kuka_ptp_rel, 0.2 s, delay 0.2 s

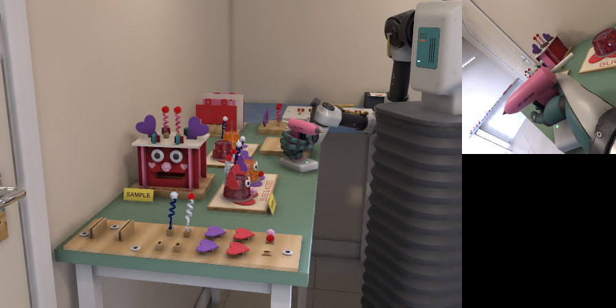R joints -15 17 122 84 -37 21, 406 -89 82, 17 98 -8, 98 -17 5, 0, tips 12 21 125, 19 33 101, 6 34 103, -9 23 74, -18 36 98. Torso joints 360. Base. Camera 1025 1143 434, -30 -91 -27, -95 32 0

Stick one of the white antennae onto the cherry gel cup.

PTP_REL {A1 0.02, A2 -0.02, A3 0.00, A4 -0.05, A5 -0.02, A6 0.04}
GRIP(3.8)
SET_thumb({thumb_x 1.0, thumb_y -4.3, thumb_z 0.0})
SET_index({index_x 1.0, index_y 3.9, index_z 2.0})
SET_middle({middle_x 0.0, middle_y 4.1, middle_z 1.2})
SET_ring({ring_x -0.8, ring_y 3.8, ring_z 2.1})
SET_little({little_x -1.7, little_y 3.0, little_z 0.5})
